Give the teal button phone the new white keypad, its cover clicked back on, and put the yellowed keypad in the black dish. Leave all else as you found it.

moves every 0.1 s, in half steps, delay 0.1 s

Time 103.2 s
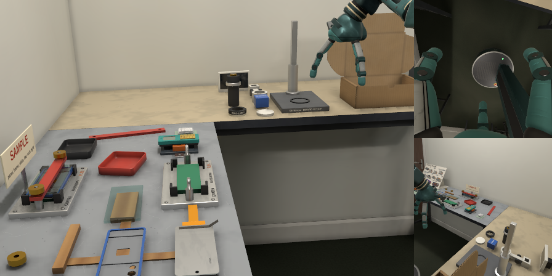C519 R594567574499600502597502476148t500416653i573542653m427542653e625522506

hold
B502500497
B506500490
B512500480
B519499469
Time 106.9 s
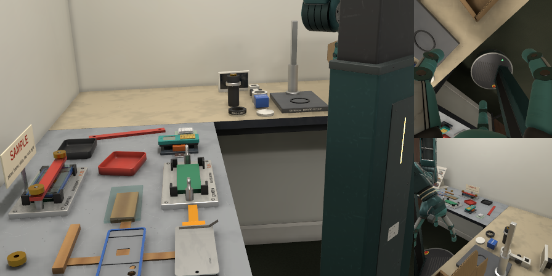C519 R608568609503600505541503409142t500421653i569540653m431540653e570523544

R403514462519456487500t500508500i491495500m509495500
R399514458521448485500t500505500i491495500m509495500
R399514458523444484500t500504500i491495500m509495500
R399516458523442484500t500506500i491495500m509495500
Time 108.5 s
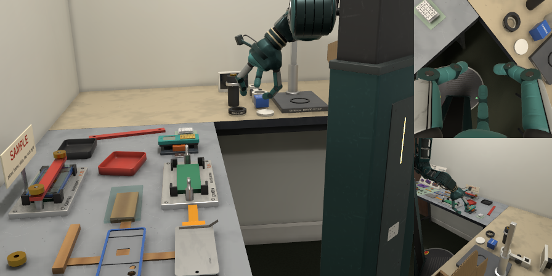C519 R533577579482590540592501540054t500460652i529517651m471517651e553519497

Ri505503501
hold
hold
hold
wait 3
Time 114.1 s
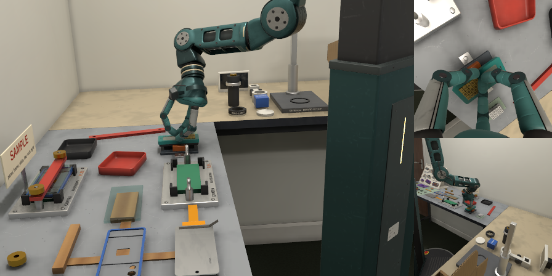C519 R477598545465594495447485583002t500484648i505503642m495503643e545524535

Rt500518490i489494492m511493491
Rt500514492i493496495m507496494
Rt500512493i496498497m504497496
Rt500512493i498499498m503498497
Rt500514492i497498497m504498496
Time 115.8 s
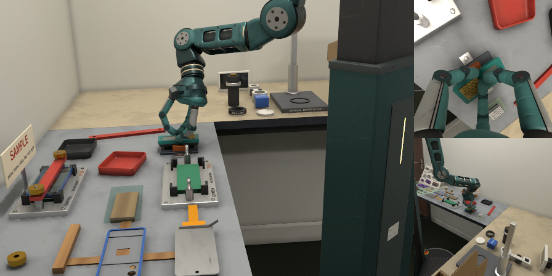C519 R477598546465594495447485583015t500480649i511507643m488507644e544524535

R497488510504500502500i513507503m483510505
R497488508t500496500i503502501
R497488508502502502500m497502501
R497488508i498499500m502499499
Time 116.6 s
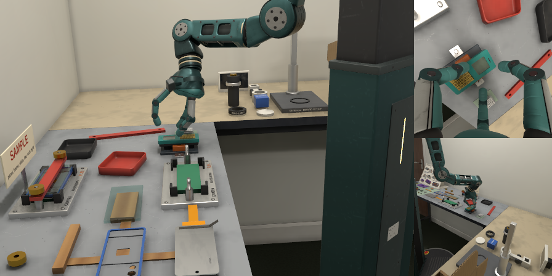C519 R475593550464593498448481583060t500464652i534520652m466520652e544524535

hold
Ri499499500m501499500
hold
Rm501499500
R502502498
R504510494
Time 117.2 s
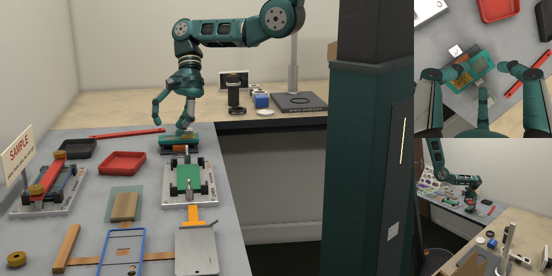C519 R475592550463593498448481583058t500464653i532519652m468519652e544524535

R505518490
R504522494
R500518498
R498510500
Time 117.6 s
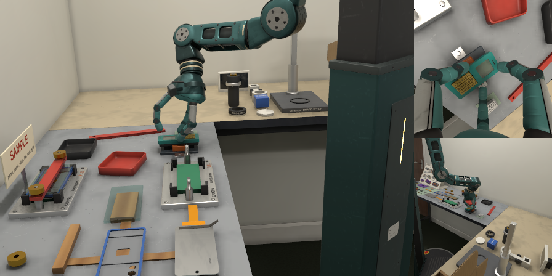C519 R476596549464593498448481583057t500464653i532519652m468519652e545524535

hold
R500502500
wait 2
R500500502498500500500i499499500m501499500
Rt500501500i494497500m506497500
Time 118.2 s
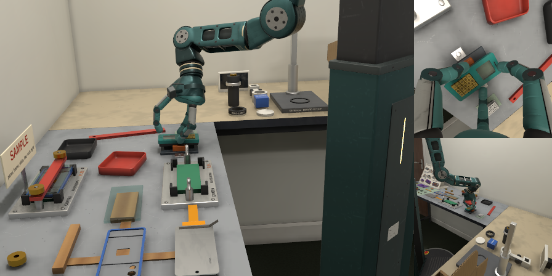C519 R476597548464593498448481583057t500463653i532519652m468519652e544524535

R498498502i490494500m510494500
Ri490494500m510494500
Ri490494500m499501500
Rt500508498i495497498m506496497
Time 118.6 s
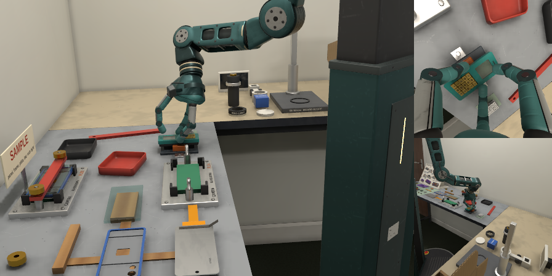C519 R476597549464593497448482583046t500463653i523513652m474515653e544524535

R500502498m507496497
Rt500509498i498499498m509495497
Rt500508498i498499498m509495497
Rt500509498i497498499m510494497
Ri496498498m511494496
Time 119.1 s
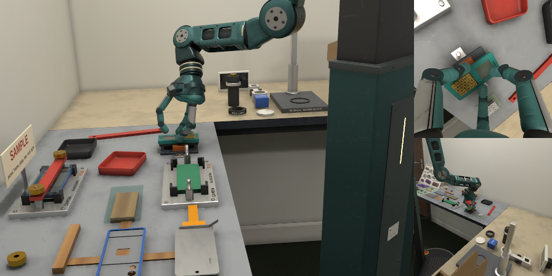C519 R476597549464593498448482583039t500466652i518510650m474515652e544524535

Rt500509498i496498499m512493496
Ri496498498m513492495
Rt500509497i497498498m514492494
Rt500510497i497498498m515491494
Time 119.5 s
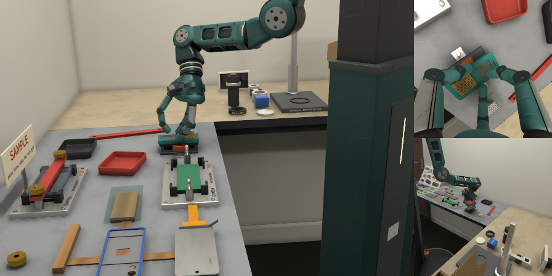C519 R476596549464593497448482583034t500469652i514508648m475515652e544524535

Rt500511496i497498498m516491493
Rt500512496i497498499m517490493
Rt500513496i497498499m519489492
Rt500513495i497498498m520489491
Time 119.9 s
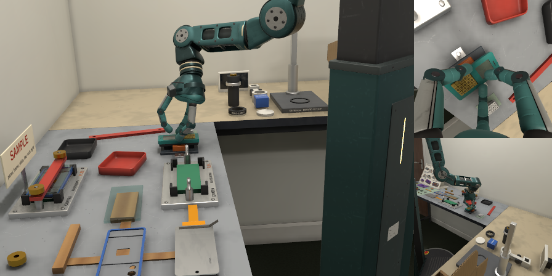C519 R476596549464593497448482583031t500469652i510506646m475515652e544524535

Rt500514495i497498498m521488490
Rt500515494i497498498m522487489
hold
Rt500517494i497498499m524486488
Rt500518493i497498498m525486487
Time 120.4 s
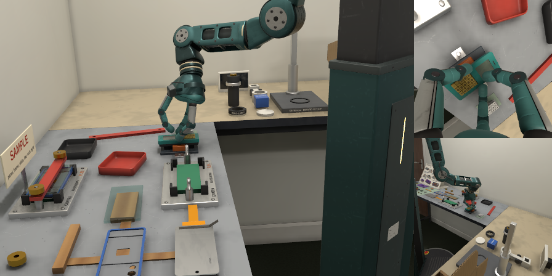C519 R476596549464593497448482583028t500469652i506504644m475515652e544524535

hold
Rt500520492i497498498m527485485
hold
Rt500521491i497498498m529483484
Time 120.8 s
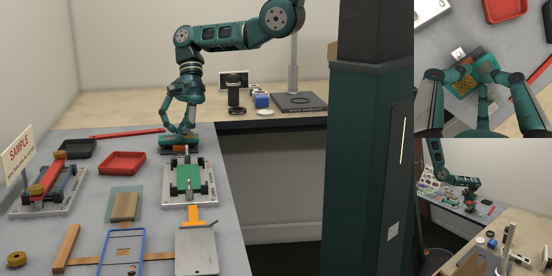C519 R476596549464593497448482583025t500469652i503501642m475515652e544524535

hold
Rt500523490i497498498m530482482
Rt500524490i497498498m531482481
Rt500524489m532481480
Rt500525488i497499498m533481479
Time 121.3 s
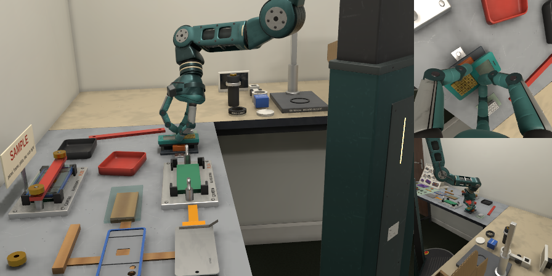C519 R476596549464593497448482583024t500469652i500500640m475515652e544524535

Rt500526488m534480478
Ri498499498
Rt500527487i498499498m536479476
R498500500t500528487i498499499
R498498500t500529486i498499499m537478475
R498496500i498499499m538478474
R500492500t500525489i503502503m533481480
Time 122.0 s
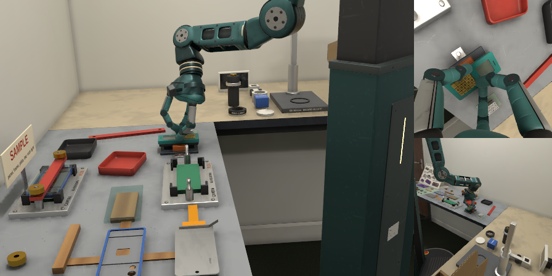C519 R476596549464593497448482583027t500469652i495497637m475515652e544524535

R500492500t500523490i505503504m531482481
R498494500t500527488i502501502m535480478
Rt500521491i504502503m529483484
R500498500t500516494i508505505m522487489
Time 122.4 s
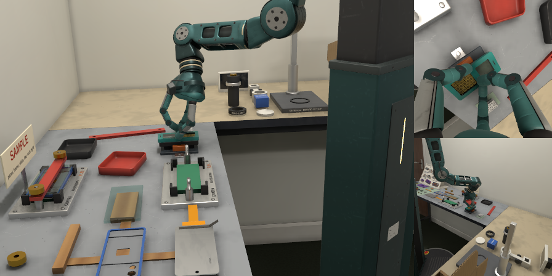C519 R476595549463593498448482583025t500469652i498499639m475515652e545524535

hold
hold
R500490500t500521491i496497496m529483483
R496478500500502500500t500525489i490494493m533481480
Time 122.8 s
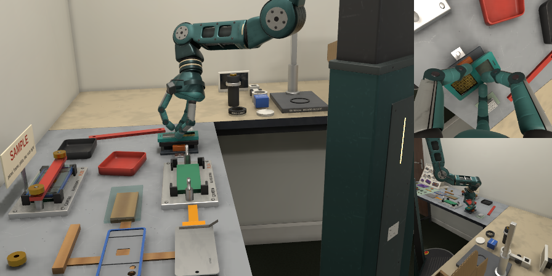C519 R475595549463593498448482583027t500469652i505503644m475514653e545524535

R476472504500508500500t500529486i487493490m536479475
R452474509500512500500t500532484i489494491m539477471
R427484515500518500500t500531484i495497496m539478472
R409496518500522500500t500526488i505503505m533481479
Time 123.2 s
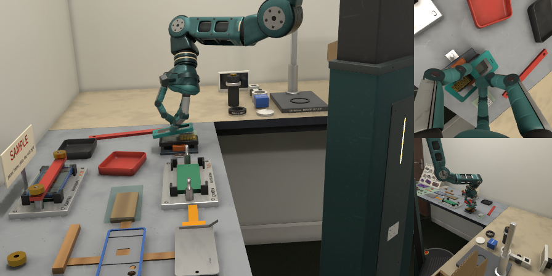C519 R471590550463593499452482586028t500469652i493496635m475514652e542524536

R403502520498526500500t500519492i513508511m526485486
R407508520498524502500t500520492
R419526517500522502500t500523490i502501501m530482482
R437544512500516500500t500527488i493496494m534480478
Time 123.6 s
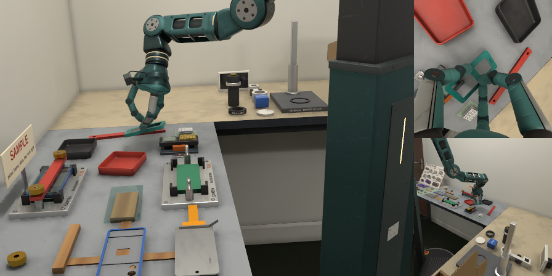C519 R453590553464593505466482592023t500469652i500500641m475514652e525518542

R466552506500508500500t500530485i488493489m538478473
R490550503t500533483i489493490m541476469
R502540500t500535481m542476467
R502524500i498499499
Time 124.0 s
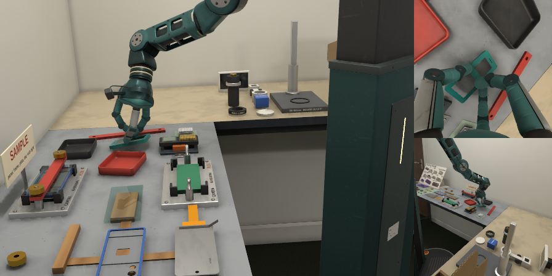C519 R442600556464593508475482595029t500469652i492496634m475514652e512510547

Rt500533483i503502504m540477470
R504504500t500527488i509505509m534480478
R502504500500500500500t500524490i511506510m530483482
Rt500527487i504502503m534481478
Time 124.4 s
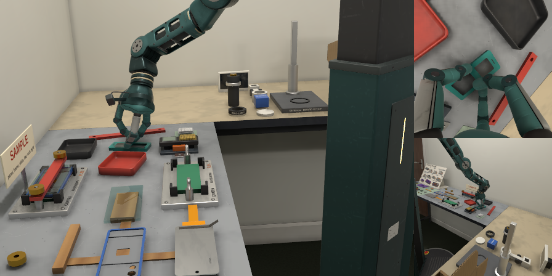C519 R442603556464593508475482595028t500469652i493496635m476514652e508508548

Rt500528487i498499498m535480477
Rt500521491i504502502m526485484
Rt500507498i521512511m508495496
Rt500496501i533519514m494503500
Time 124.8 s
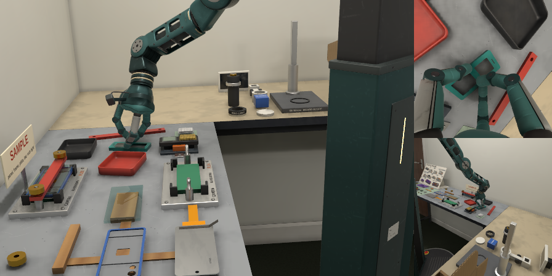C519 R442603556464593508475482595025t500469652i497498639m476514652e509508548

Rt500494501i529517510m492505501
Rm491505501
Rt500493501m490506501
Rt500498500m490506501
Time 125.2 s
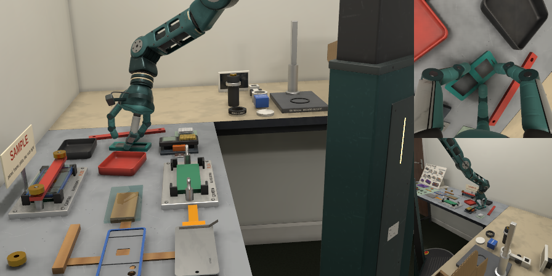C519 R442603556464593508475482595049t500464652i529517653m474515651e508508548

Rt500501500m490506502
Rm491505502
Rm491505502
hold
Rm491505503
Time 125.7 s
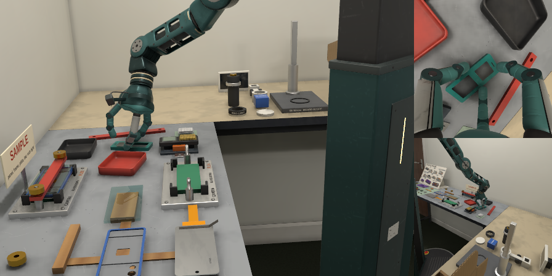C519 R442603556464593508475482595055t500464653i531518653m470517651e508508548

R504502502m491505503
R504488502
R508472499498502498500m491505503
R522456497496510496500m495503501
R538444494495518492500m499501501
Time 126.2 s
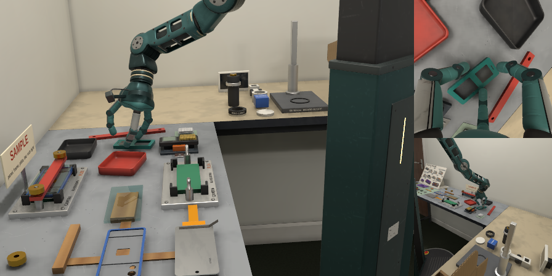C519 R442600556464593508476482595060t500464653i531518653m462522654e512511547

R548448493495522490500m502499500
R552460493493524490500m504498500
R544476493493520490500m505497499
R532488494495514492500m505497499
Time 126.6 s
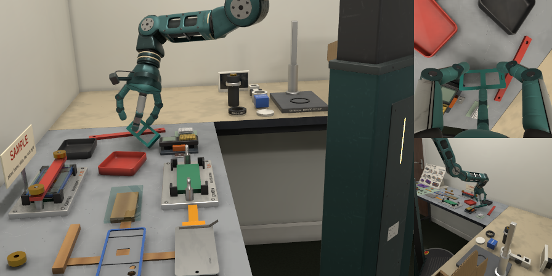C519 R450590555470595510487486598061t500464653i531518653m462522654e525518542

R516492497498508496500m504497499
R506498498m503498499
hold
hold
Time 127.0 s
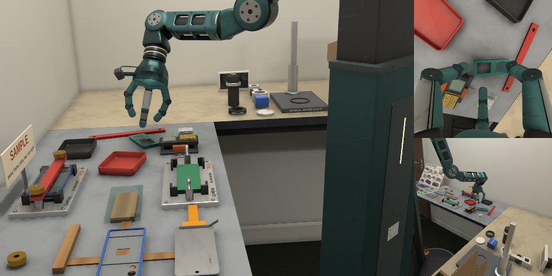C519 R456587554475596509496489599057t500464653i531518653m467519653e529520540

hold
Rt500497501i503502501m498501501
Rt500484504i514508503m487508503
Rt500468503i528516503m472516503
Rt500461499i535520499m465520499
Rt500467496i529517496m471517496
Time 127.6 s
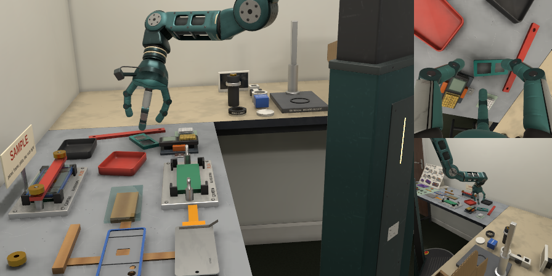C519 R456587554475596509496490599086t500448656i544526656m456526656e529520540

Rt500482496
Ri507504498
hold
hold
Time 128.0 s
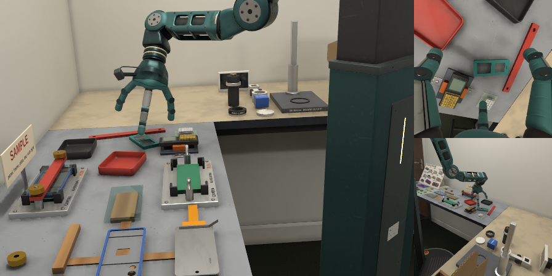C519 R456587554475596509496490599148t500416653i573542653m428542653e529520540

R502500500t500507500i497498500m503498500
R506500500498502500500t500514500i492495500m508495500
R510500499498504498500i490494500m511494500
R514502499498506496500t500509500i491495500m510494500
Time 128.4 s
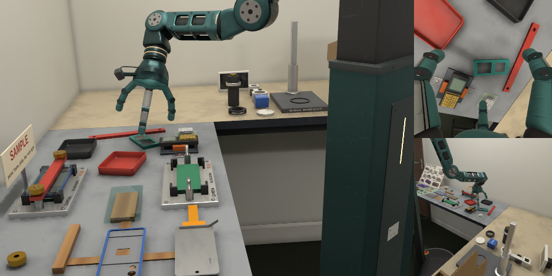C519 R456587554475596509496490599146t500420653i571541653m429541653e530520540

R518502497498510496500t500505500i491495500m510494500
R522500497498512496500t500504500i491495500m510494500
R528502496496514494500t500504500i491495500m510494500
R532502496495514492500t500506500i491495500m510494500
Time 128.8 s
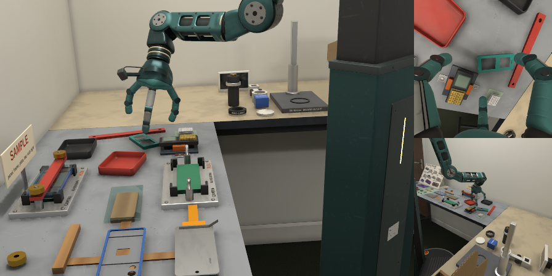C519 R460588553478597508502492600115t500433653i558533653m444532653e533521539

R532502496495516492500t500507500i491495500m510494500
R532502496496516494500t500508500i490494500m510494500
R532504494496516494500t500508500i490494500m510494497
R534504494495516492500t500508500i490494497m510494493
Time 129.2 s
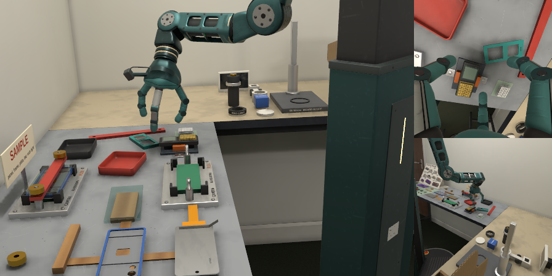C519 R467588552484598507513495599093t500441653i547527653m456525653e538523538

R534502496495516492500t500508500i490494492m510494489
R532502496495514492500t500509500i490494488m511494487
R534504496495514492500t500512494i490494487m504498493
R532504496495516492500t500512490i496498493m503498495
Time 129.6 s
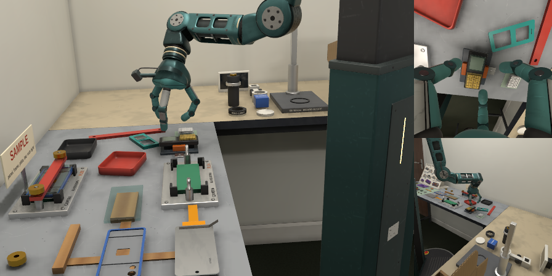C519 R474589551490599505524497597065t500451653i533519645m470517642e543524536

R532504496496516494500t500511487i497498495m502499498
R530504496496514494500t500510492i500500499m501500499
R528508496496514494500t500510499i492495495m508495496
R524510496496512494500t500496503i499500499m501499499
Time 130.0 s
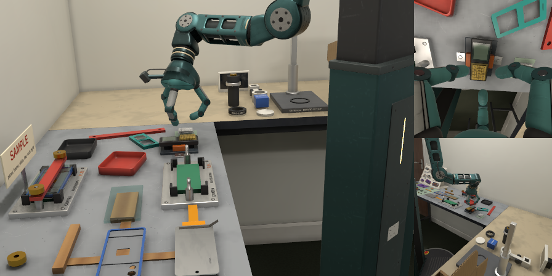C519 R481590550496600503535499594047t500466640i527516637m473516637e548525534

R520512497498510494500t500498498
R518514497498508496500t500500495i502501502
R512514497498506498500t500505496i495497498m505497498
R508514499t500511495i485491492m514492492
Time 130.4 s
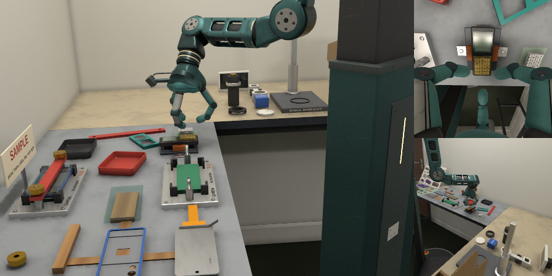C519 R486592549500600500542500591044t500467639i526515636m475514636e550525532

R504512500t500499499i499500500m500500501
R502508500t500498500i506503503m494504503
hold
hold
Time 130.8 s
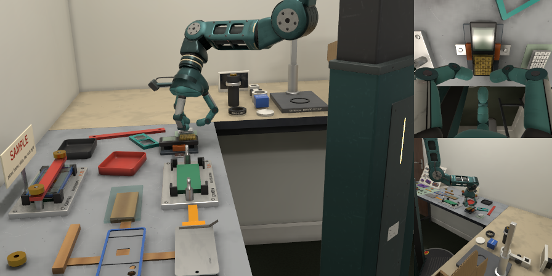C519 R487595549500600500544500590035t500471636i521512635m479512635e551525532

hold
hold
R498514500
R498528500500502498500
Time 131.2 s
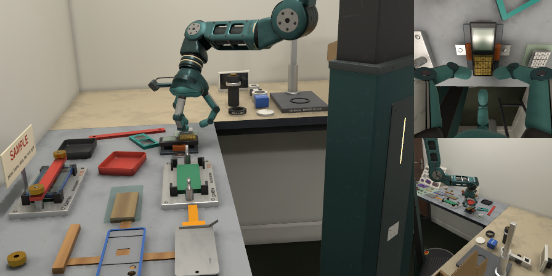C519 R487595549500600500544500590043t500470637i526515636m474515636e551525532

R500530500
R500524500
R500516498
R500508498
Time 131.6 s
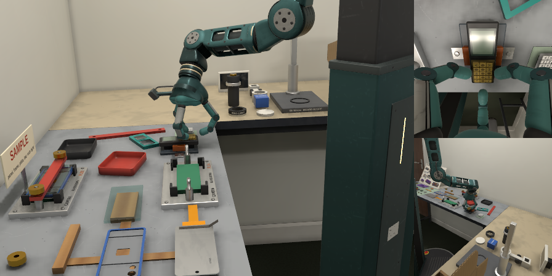C519 R487601549501600500544500590043t500470637i526515636m474515636e549525533

hold
hold
Rt500504500i498499500m502499500
Rt500506500i496498500m504498500
hold
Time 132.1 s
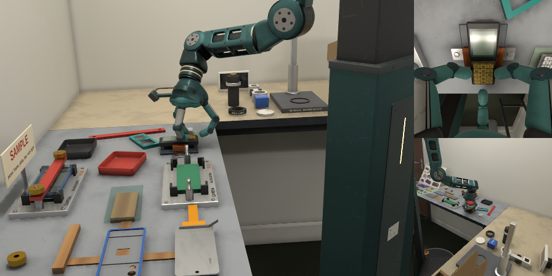C519 R487601549501600500544500590042t500471637i526515636m474515636e549525533

Rt500500499i499499499m501499499
Rt500502498i496498497m503498498
hold
Ri496498498m503498499
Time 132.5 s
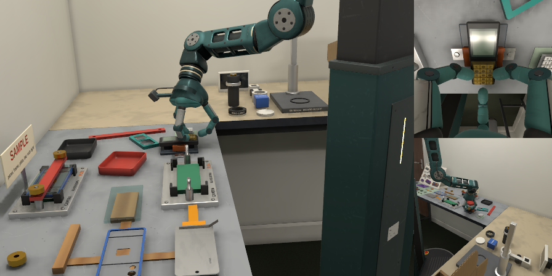C519 R487601549501600500544500590036t500474637i524514636m477513636e549525533

Rt500503498i495497498
hold
hold
hold
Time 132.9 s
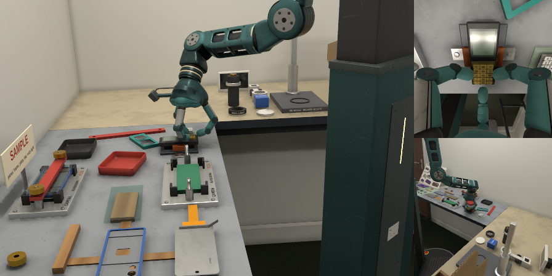C519 R487601549501600500544500590034t500474636i523513636m481511634e549525533

R498498500
R498494500
R500488500
R500478500500500502500
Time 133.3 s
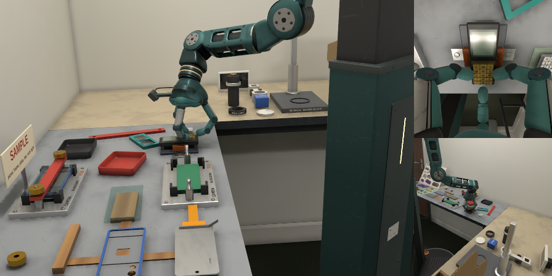C519 R487601549501600500544500590034t500474636i523513636m481511634e549525533

R494466500500502504500
R478444499499512510500
R460424499499522518500
R442418498497526522500
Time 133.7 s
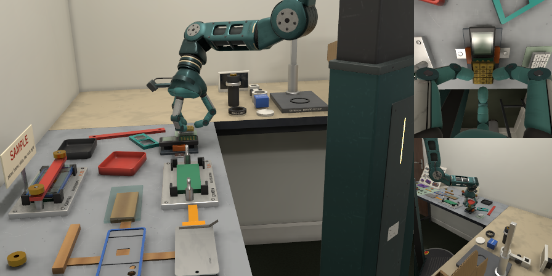C519 R485593549497600500547502588034t500474636i523513636m481511634e551525532

R428424497498528524500
R412434496498528526500
R406444496498528524500
R400454496495530518500
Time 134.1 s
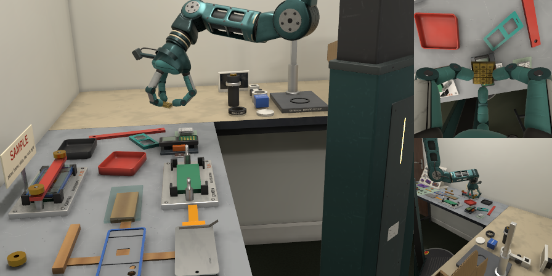C519 R469577548479598501563513577033t500474636i523513636m481511634e551525532

R396462497491530513500
R393472495486530505500
R394478497482530497500
R396486497479530491500
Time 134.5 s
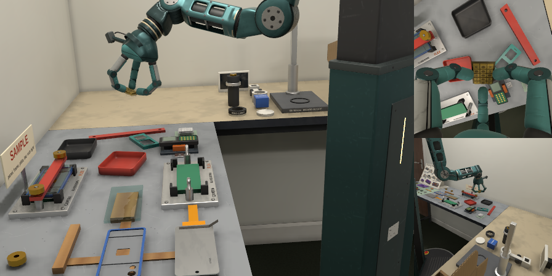C519 R447569547471596500577523560033t500474636i523513636m481511634e539523535

R402490498477528489500
R410496498477526487500
R416498499477524485500
R428498499481522487500
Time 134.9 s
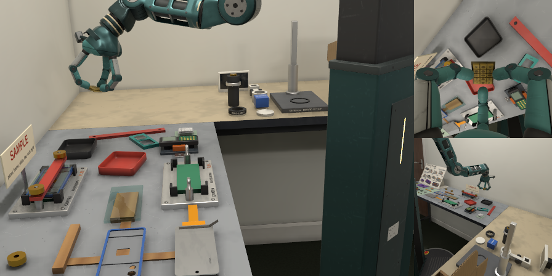C519 R426567546478597490589524538033t500474636i523513636m481511634e517515540

R440498500483518491500
R460500499490512493500
R476500500494506496500
hold
